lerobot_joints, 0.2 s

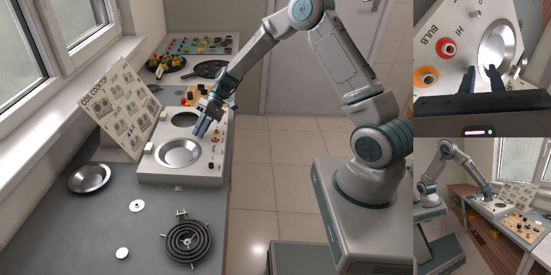R joints 54 43 19 101 46 48 -35, 558 -217 83, 45 55 -71, 45 55 71, 24. Torso joints 483. Base. Camera 422 572 668, 11 -79 -60, -99 -10 -4
{"j1.pos": 54.4, "j2.pos": 42.6, "j3.pos": 19.0, "j4.pos": 101.4, "j5.pos": 45.7, "j6.pos": 48.3, "j7.pos": -35.2, "grip.pos": 22, "t1.pos": 483.1, "forward.pos": 0.0, "left.pos": 0.0, "turn_left.pos": 0.0}

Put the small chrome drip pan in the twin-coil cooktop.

{"j1.pos": 52.7, "j2.pos": 40.3, "j3.pos": 17.6, "j4.pos": 99.5, "j5.pos": 42.2, "j6.pos": 51.9, "j7.pos": -31.9, "grip.pos": 19, "t1.pos": 483.2, "forward.pos": 0.0, "left.pos": 0.0, "turn_left.pos": 0.0}
